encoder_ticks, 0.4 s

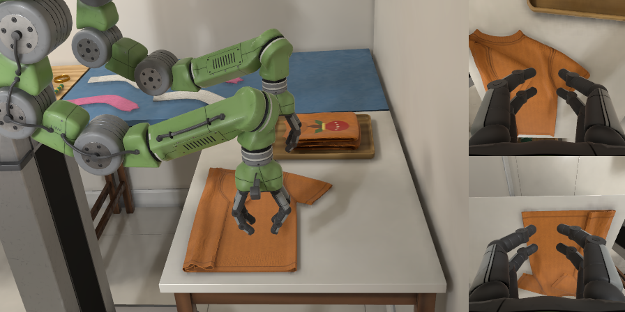R joints 1 -23 69 61 127 139 -54, 465 -204 887, 0 -1 -100, -100 -1 0, 32, tips 18 -24 147, 18 24 146, -18 24 147, -18 -24 146. L joints -10 -16 68 56 126 139 -43, 485 126 895, 0 1 -100, 100 0 0, 35, tips 18 25 147, 18 -25 147, -18 -25 146, -18 25 146. Torso joints 736. Base. Camera 569 -1146 1562, -14 87 -48, 99 10 -9
2057,1790,2838,2747,3489,3626,1428,32,18,-24,147,18,24,146,-18,24,147,-18,-24,146,1930,1869,2818,2690,3481,3632,1558,35,18,25,147,18,-25,147,-18,-25,146,-18,25,146,736,0,0,2048

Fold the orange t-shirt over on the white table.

2056,1866,2765,2717,3528,3571,1468,33,18,-24,147,18,24,146,-18,24,147,-18,-25,147,1923,1993,2715,2637,3529,3565,1613,35,18,26,146,18,-26,147,-18,-25,147,-18,25,146,736,0,0,2048
